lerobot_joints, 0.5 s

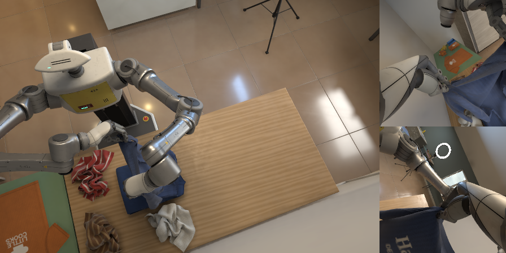R joints 121 56 -91 109 -9 30 93, 438 120 1402, 26 51 -82, -52 79 33, 0, tips 17 41 135, 24 55 136, 7 53 136, -11 51 132. L joints 95 51 -40 77 121 -94 -29, 645 122 1401, 0 -9 -100, 0 100 -9, 0, tips 17 -41 135, 26 -54 136, 7 -54 136, -11 -51 132. Torso joints 785. Base. Camera 832 261 2459, -31 11 -94, 33 94 0
{"right_j1.pos": 120.6, "right_j2.pos": 56.5, "right_j3.pos": -91.4, "right_j4.pos": 109.4, "right_j5.pos": -9.2, "right_j6.pos": 30.4, "right_j7.pos": 93.4, "right_grip.pos": 0, "right_thumb_x.pos": 16.9, "right_thumb_y.pos": 41.3, "right_thumb_z.pos": 135.5, "right_index_x.pos": 23.6, "right_index_y.pos": 54.7, "right_index_z.pos": 135.9, "right_middle_x.pos": 6.6, "right_middle_y.pos": 53.2, "right_middle_z.pos": 136.4, "right_ring_x.pos": -11.2, "right_ring_y.pos": 51.3, "right_ring_z.pos": 131.7, "left_j1.pos": 95.3, "left_j2.pos": 51.0, "left_j3.pos": -40.3, "left_j4.pos": 76.7, "left_j5.pos": 121.0, "left_j6.pos": -93.8, "left_j7.pos": -28.6, "left_grip.pos": 0, "left_thumb_x.pos": 16.9, "left_thumb_y.pos": -41.4, "left_thumb_z.pos": 135.4, "left_index_x.pos": 26.3, "left_index_y.pos": -54.2, "left_index_z.pos": 135.8, "left_middle_x.pos": 6.5, "left_middle_y.pos": -53.6, "left_middle_z.pos": 136.4, "left_ring_x.pos": -11.3, "left_ring_y.pos": -51.4, "left_ring_z.pos": 131.8, "t1.pos": 784.5, "forward.pos": 0.0, "left.pos": 0.0, "turn_left.pos": 0.0}

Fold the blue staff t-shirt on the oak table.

{"right_j1.pos": 120.6, "right_j2.pos": 56.6, "right_j3.pos": -91.4, "right_j4.pos": 109.4, "right_j5.pos": -9.2, "right_j6.pos": 30.5, "right_j7.pos": 93.4, "right_grip.pos": 0, "right_thumb_x.pos": 19.6, "right_thumb_y.pos": 67.6, "right_thumb_z.pos": 124.6, "right_index_x.pos": 21.1, "right_index_y.pos": 38.9, "right_index_z.pos": 129.6, "right_middle_x.pos": 5.8, "right_middle_y.pos": 44.8, "right_middle_z.pos": 131.9, "right_ring_x.pos": -11.2, "right_ring_y.pos": 51.3, "right_ring_z.pos": 131.7, "left_j1.pos": 95.2, "left_j2.pos": 51.0, "left_j3.pos": -40.2, "left_j4.pos": 76.9, "left_j5.pos": 121.0, "left_j6.pos": -93.7, "left_j7.pos": -28.4, "left_grip.pos": 1, "left_thumb_x.pos": 19.5, "left_thumb_y.pos": -67.4, "left_thumb_z.pos": 124.8, "left_index_x.pos": 21.8, "left_index_y.pos": -40.7, "left_index_z.pos": 130.6, "left_middle_x.pos": 5.8, "left_middle_y.pos": -44.8, "left_middle_z.pos": 131.5, "left_ring_x.pos": -11.3, "left_ring_y.pos": -52.3, "left_ring_z.pos": 131.8, "t1.pos": 784.6, "forward.pos": 0.0, "left.pos": 0.0, "turn_left.pos": 0.0}
